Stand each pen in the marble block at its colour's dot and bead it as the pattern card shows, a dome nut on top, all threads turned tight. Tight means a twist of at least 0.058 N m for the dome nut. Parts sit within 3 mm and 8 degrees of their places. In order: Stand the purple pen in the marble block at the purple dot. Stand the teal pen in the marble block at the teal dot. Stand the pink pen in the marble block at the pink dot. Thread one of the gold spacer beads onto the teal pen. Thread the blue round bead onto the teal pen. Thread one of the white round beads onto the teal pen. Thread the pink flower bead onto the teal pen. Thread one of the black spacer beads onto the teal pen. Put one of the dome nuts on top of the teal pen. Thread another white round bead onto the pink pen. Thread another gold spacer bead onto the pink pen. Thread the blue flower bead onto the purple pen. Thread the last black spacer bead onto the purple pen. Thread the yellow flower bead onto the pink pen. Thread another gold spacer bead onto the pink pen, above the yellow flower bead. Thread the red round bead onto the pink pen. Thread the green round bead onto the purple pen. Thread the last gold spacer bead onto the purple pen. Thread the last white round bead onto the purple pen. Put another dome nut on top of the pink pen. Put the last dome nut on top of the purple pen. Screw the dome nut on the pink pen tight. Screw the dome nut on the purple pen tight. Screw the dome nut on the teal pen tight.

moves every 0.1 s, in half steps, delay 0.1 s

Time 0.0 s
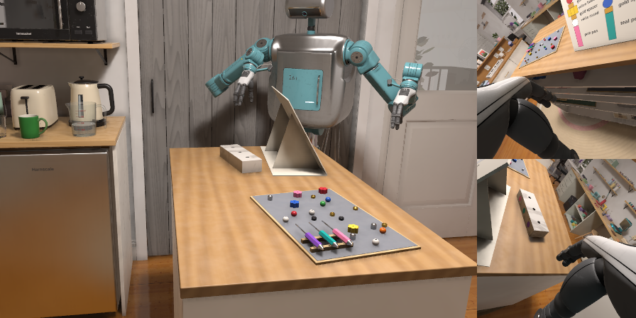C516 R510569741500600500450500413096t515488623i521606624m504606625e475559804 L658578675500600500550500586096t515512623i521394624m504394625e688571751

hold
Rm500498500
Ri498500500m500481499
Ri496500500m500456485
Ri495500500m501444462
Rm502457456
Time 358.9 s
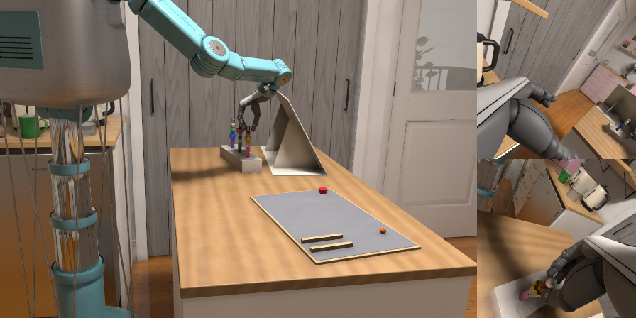C516 R512576633500600500420500560015t515532624i524562625m507562625e480515579 L332540693585537462464488407096t515512623i521394624m504394625e269527618

R500500500500508500500t500504500i500495500m500495500
R499500499500514500500
R499500499500548500500t500505499i500498499m500498499
R499500499500586500500t501513495i499494497m499495497
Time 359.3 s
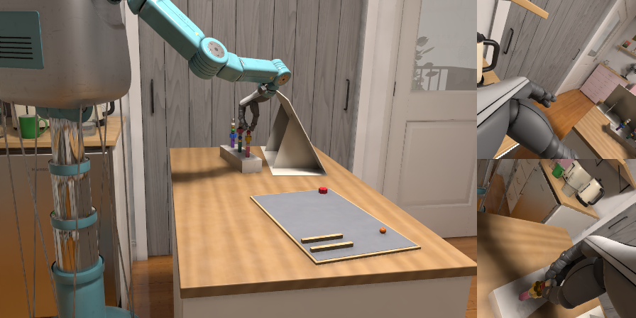C516 R512576633500600500431500573008t515535624i524558625m507557625e478517574 L332540693585537462464488407096t515512623i521394624m504394625e269527618

R497500497500606500500t502515494i499493497m499494497e425548425
R497500497500610500500t503515495i498492497m499494497
R497498500501610499500t504514495i498490497m500495498e409548460
R497498503501610499500t504515495i497489496
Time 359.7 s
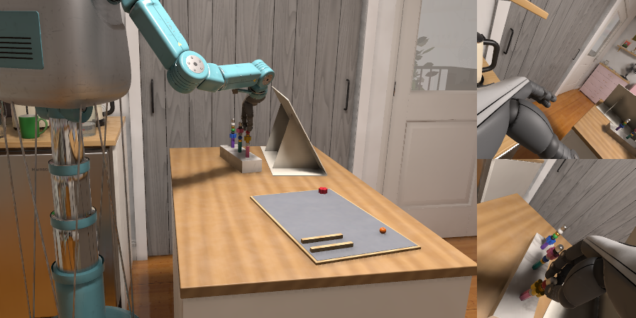C516 R511576633500600499503501600003t514539623i524559625m506554623e461527561 L332540692585537462464488407096t515512623i521394624m504394625e269527618

R497498503501610499500t504514495e397552519
R499500501500610500500t504513495m500497499
R498500504499610499500t504512496i499491497m500498499e414540560
R497500505497610500500t503511497m500499500e449522551
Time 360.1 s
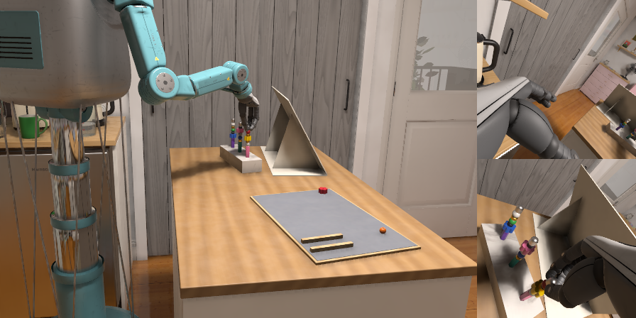C516 R511576633499600500575501566003t514538623i524559625m506553623e441536568 L332540693585537462464488407096t515512623i521394624m504394625e269527618

R497500505497610500500t503510497i499492498e483510544
R500500506499610499500t503509497i498491497m500499500e510504547
R500500506499610499500t503507498i498493498e532498554
R501500504499610499500t503506498m500501500e540492572
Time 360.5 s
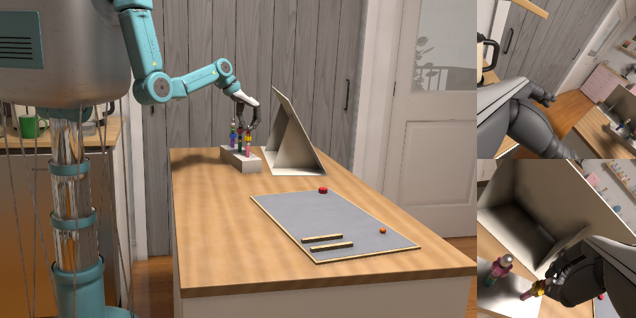C516 R510576633499600501600501492003t514538623i524559626m506554624e441537578 L332540692585537462464488407096t515512623i521394624m504394625e269527618

R503500503497610500500t503504498i498494498e540486587
R503498503497610500500t503504499m500501501e532482605
R503498503497612500500
R501498504499604501500t503507498i498492497m500499500
